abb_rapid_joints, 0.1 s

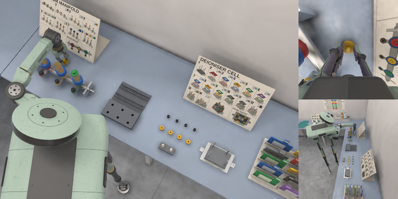R joints -64 98 90 92 82 90 106, 749 165 33, 0 0 -100, 72 -70 0, 30. Torso joints 603. Base. Camera -268 -394 1771, 40 2 -92, 1 -100 -2
MoveAbsJ [-63.8,98.4,89.9,91.9,81.6,89.8,106.0], vmax, fine, tool0;
g_MoveTo 29.7;
Set_torso [603.0];
Set_base [0.0,0.0,0.0];

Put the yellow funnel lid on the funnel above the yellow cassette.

g_MoveTo 0.0;
